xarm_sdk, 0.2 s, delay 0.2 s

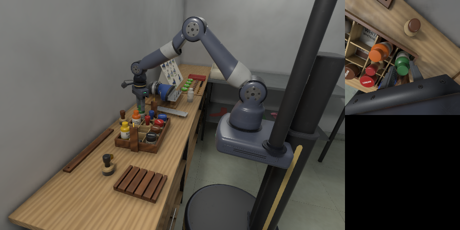R 617 16 106, 0 -1 -100, 84 -55 0, 39. Base. Camera 121 884 564, 29 -84 -45, -93 -35 5
arm.set_servo_cartesian([617.2, 16.0, 106.4, 179.9, 0.4, 56.8])
arm.set_gripper_position(300)
base.move(0.0, 0.0, 0.0)

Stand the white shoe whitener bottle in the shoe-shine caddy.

arm.set_servo_cartesian([613.9, 6.4, 162.4, 179.9, 0.3, 56.8])
base.move(-0.1, -0.1, 0.0)
